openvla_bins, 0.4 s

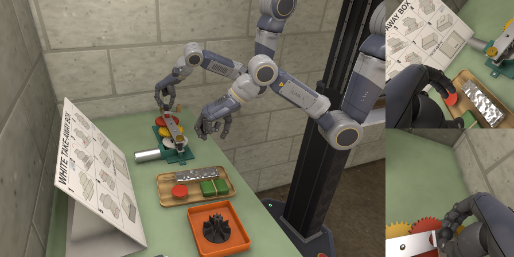R -107 -94 1063, 2 87 48, -94 -15 30, 15, tips 15 32 124, 24 61 125, 6 63 125, -10 43 56, -22 42 51. L 63 19 789, -1 86 51, 100 1 0, 40, tips 16 -19 124, 24 -74 125, 6 -74 125, -10 -40 66, -21 -39 60. Base. Camera 601, 1 -86 -51

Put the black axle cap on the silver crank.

128 132 130 128 128 128 49 127 119 131 128 133 129 128 133 130 128 128 128 128 128 128 128 128 128 128 128 128 104 128 128 128 128 128 128 128 128 128 128 128 128 128 128 128 128 128 128
